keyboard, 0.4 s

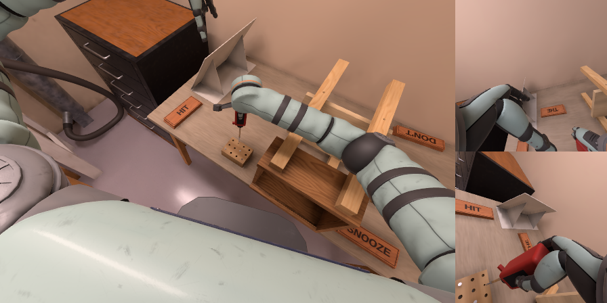R 46 495 417, 2 100 0, 10 0 100, 37, tips 13 16 104, 18 65 105, 3 66 105. L -43 234 459, 39 92 -8, -21 1 -98, 60, tips 13 10 103, 13 -88 104, 5 -36 62. Base. Head 15 61. Camera 1489, 0 89 46, 100 0 0

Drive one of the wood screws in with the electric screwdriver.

R> r16 s1 x15
